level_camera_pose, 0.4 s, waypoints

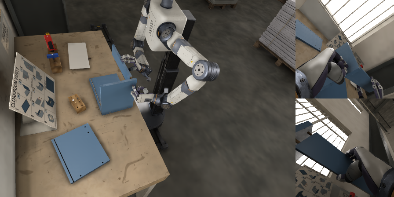R -32 800 923, -92 1 -40, 1 -100 -3, 75, tips 15 5 125, 20 96 127, 3 94 125, -13 94 122, -28 93 108. L 48 799 748, -67 -6 74, 74 -1 67, 0, tips 21 -44 80, 17 -48 124, 6 -44 75, -10 -40 66, -23 -39 60. Base. Camera 1888, 13 76 63, 99 -16 0
R492700481408501460501400497075t500500500i500500500m500500500r500500500l500500500 L512700437433494574574499567000t500500500i500500500m500500500r500500500l500500500 B500500500

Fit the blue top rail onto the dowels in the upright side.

R492700480408501460501400496059t502559481i499473500m502476497r501490500l500499501 Li500501501
